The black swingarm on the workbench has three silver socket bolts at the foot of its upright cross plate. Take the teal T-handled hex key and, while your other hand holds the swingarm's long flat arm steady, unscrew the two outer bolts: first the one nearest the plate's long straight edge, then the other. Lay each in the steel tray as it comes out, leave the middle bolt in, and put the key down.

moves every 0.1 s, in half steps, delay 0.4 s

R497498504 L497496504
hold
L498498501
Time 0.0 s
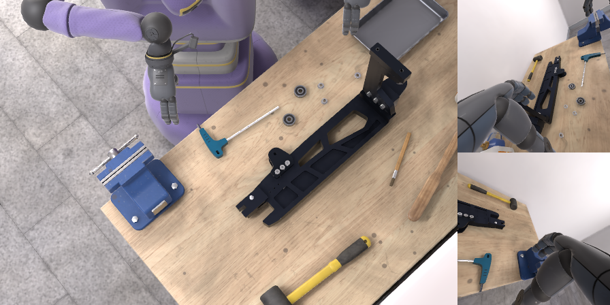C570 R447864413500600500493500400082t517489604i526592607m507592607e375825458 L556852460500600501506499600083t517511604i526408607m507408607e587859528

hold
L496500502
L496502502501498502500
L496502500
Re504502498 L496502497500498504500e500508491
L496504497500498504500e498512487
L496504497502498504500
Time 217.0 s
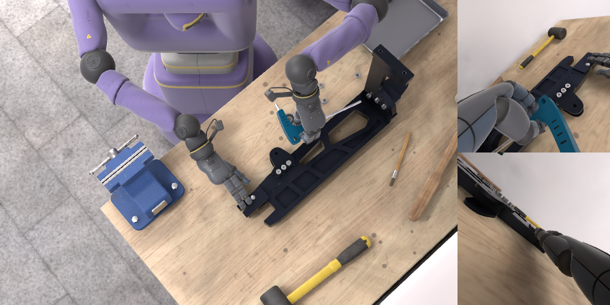C570 R476921374523591466549459423026t551588563i526630585m507630585e394882449 L524889401482598513451480585011t517475605i526448606m507448606e570862470

Ri497487512m497488512 L528472502492492515500
Ri497487512m497488512 L537462504487488519500
Ri497487512m497488512 L537464503487488519500
Ri497487512m497488512 L526474503491492513500
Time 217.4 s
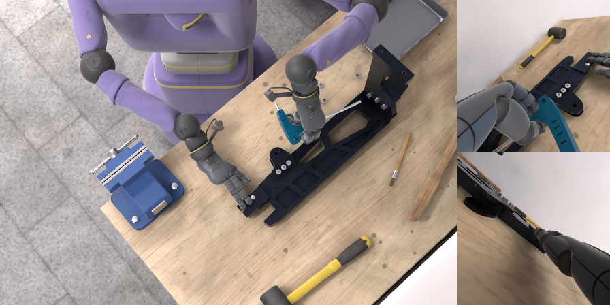C570 R477921374523591466549459423026t551588563i526630585m507630585e394882449 L526888401479597511451480585011t517475605i526448606m507448606e571862471

Ri497487512m497488512 L512488503
Ri497487512m497488512 L504494503
Ri497487512m497488512 L500496504
Ri497487512m497488512 L500494504
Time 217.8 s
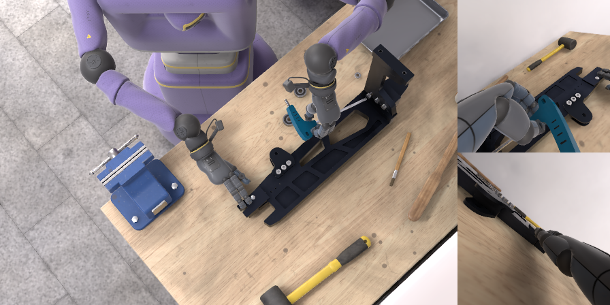C570 R477921374523591466549459423026t551588563i526630585m507630585e394882449 L532882401467594502447480582011t517475605i526448606m507448606e576863478

Ri497488512m497488512 L501490506
Ri497488512m497488512 L501488506
Ri497488512m497488512 L500488504
Ri497487512m497488512 L499494503502500499500
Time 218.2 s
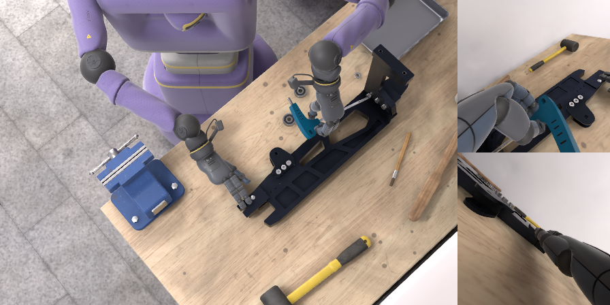C570 R477921374523591466549459423026t551588563i526630585m507630585e394882449 L533881401467595502447480582011t517475605i526448606m507448606e576863479

Ri497487512m497487512 L497500499503500496500
Ri497487513m497487512 L495512494507496492500
Ri497487512m497488512 L494524487511494486500
Ri497487512m497488512 L496532486514492482500e477492466
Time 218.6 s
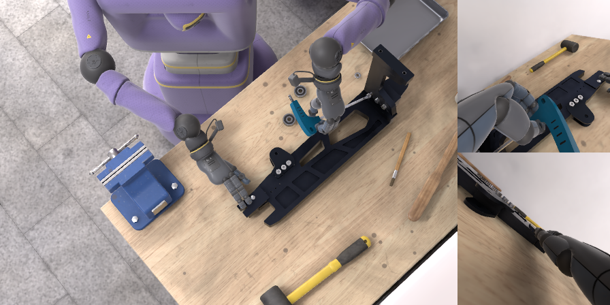C570 R476921374523591466549459423026t551588563i526630584m507630584e394882449 L533880402468595502447480582011t517475605i526448606m507448606e576862479

Ri497487513m497488512 L498534487514492482500
Ri497487513m497488512 L499530494510496484500
Ri497487513m497488512 L495530503508504485500
Ri497487513m497487513 L494520505506504488500
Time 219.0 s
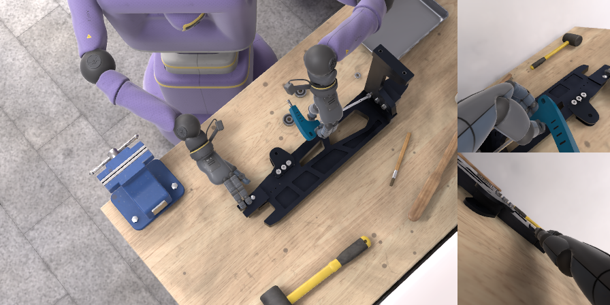C570 R476921374523591466549459423026t551588563i526630584m507630584e394882449 L533886400477597509441479578011t517475605i526448606m507448606e573862474

Ri497487513m497487513
Ri497487513m497487513 L500500504
Ri497487513m497487513
Ri497487513m497487513
